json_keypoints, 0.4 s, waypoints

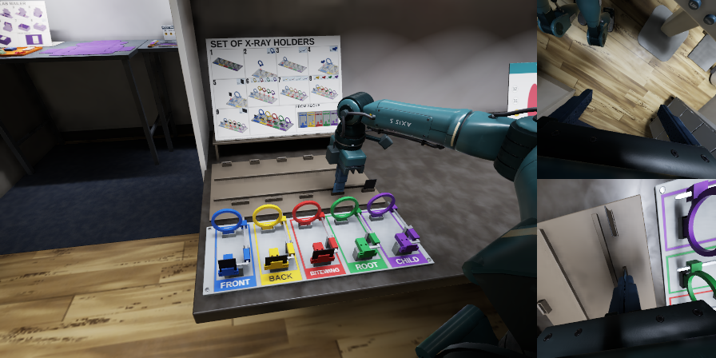R 484 -467 43, 0 0 -100, -94 35 -1, 0. L 285 379 242, 0 0 -100, 0 100 0, 110. Base. Head -29 37. Camera 105 -42 466, 70 -39 -60, -48 -87 0
{"right": {"points": [483.7, -466.5, 162.9, 493.7, -470.2, 43.0, 474.9, -463.2, 42.9]}, "left": {"points": [284.4, 379.0, 362.2, 284.4, 444.0, 242.2, 284.6, 314.0, 242.3]}, "base": [0.0, 0.0, 0.000], "head": [-0.506, 0.647]}

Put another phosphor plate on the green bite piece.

{"right": {"points": [462.4, -455.2, 208.6, 473.0, -454.9, 88.6, 453.0, -456.5, 88.5]}, "base": [0.1, -0.1, 0.000], "head": [-0.504, 0.647]}
